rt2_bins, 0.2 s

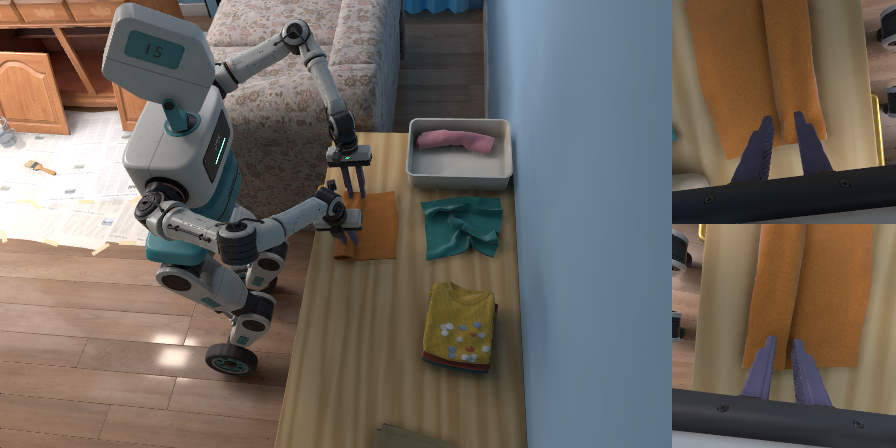R 500 -87 56, 11 22 -97, 99 1 11, 21. L 499 92 54, 11 -22 -97, -99 0 -11, 28. Base. Camera 768 -1082 1493, -18 58 -79, 98 14 -11

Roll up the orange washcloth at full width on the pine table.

0 121 127 129 129 113 128 174 121 127 129 128 113 128 176 128 128 128
